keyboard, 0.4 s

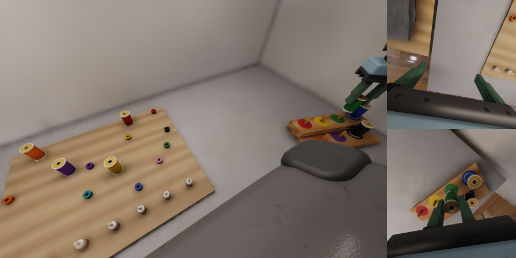R 518 292 363, 0 100 1, 98 0 -21, 31. L -545 238 -147, 0 100 0, 87 0 50, 110. Base. Head -30 50. Camera 419, 0 77 64, 100 0 0

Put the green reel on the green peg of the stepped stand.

R> a1 f14 x31
